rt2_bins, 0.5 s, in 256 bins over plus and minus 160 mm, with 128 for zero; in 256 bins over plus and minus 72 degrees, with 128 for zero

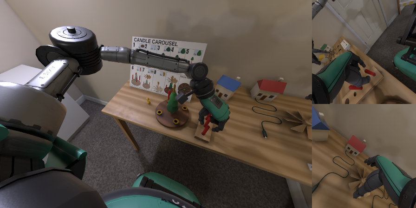R 583 -419 132, 0 -1 -100, 100 0 0, 96, tips 15 -12 123, 21 106 124, 4 107 125, -13 107 122, -28 104 102. L 392 -63 94, -1 -5 -100, 35 94 -5, 19, tips 15 -22 124, 16 -69 125, 7 -44 74, -10 -40 66, -21 -39 60. Base. Head 23 42. Camera 139 32 472, 58 29 -76, 38 -92 -6

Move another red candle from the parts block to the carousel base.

0 128 128 128 128 128 128 0 128 128 128 128 128 128 128 128 128 128 128 128 128 128 128 128 128 110 127 129 128 223 128 126 128 128 131 128 127 128 128 127 128 128 128 127 128 128 128 128 128 128
